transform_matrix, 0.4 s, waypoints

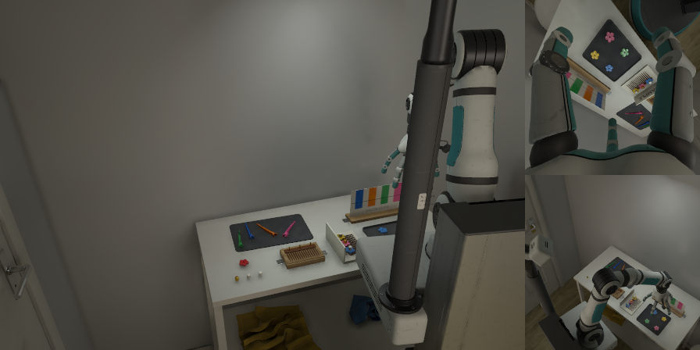R 514 -75 1070, 0 0 -100, 0 100 0, 158, tips 0 -90 147, 85 -28 147, 53 73 147, -53 73 147, -85 -28 147. Base. Camera -673 496 1733, 89 -5 -46, -8 -100 -4
matrix: -1.000 0.000 -0.002 0.514 0.000 1.000 -0.001 -0.075 0.002 -0.001 -1.000 1.070; gripper: 0.158; thumb: 0.000 -0.090 0.147; index: 0.085 -0.028 0.147; middle: 0.053 0.073 0.147; ring: -0.053 0.073 0.147; little: -0.085 -0.028 0.147
base: 0.000 0.000 0.000

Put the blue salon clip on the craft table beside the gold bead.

matrix: -1.000 0.000 -0.002 0.513 0.000 1.000 -0.001 -0.075 0.002 -0.001 -1.000 1.011
